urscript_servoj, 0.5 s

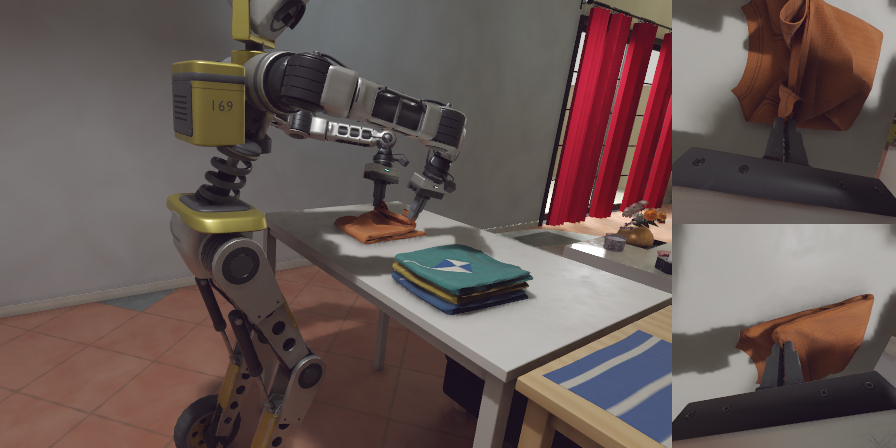R joints 76 23 -93 62 -77 78 -53, 500 -94 825, -23 26 -94, -97 -2 23, 4. L joints 68 15 -75 55 -93 88 -58, 507 71 824, -25 -23 -94, -97 10 24, 4. Torso joints 406. Base. Camera -388 -944 1130, 56 78 -28, 82 -57 6
servoj([1.3218, 0.3938, -1.6154, 1.0896, -1.3503, 1.3542, -0.9276]) # right
rq_move(246) # right
servoj([1.1826, 0.2614, -1.3074, 0.9532, -1.6184, 1.5398, -1.0045]) # left
rq_move(246) # left
set_torso([0.406])
set_base([0.000, 0.000, 0.0000])

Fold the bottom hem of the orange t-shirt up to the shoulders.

servoj([1.3814, 0.4420, -1.5982, 1.1931, -1.3452, 1.3863, -0.8631]) # right
rq_move(242) # right
servoj([1.2244, 0.3156, -1.2880, 1.0775, -1.6030, 1.5780, -0.9212]) # left
rq_move(240) # left
set_base([0.000, 0.000, 0.0004])
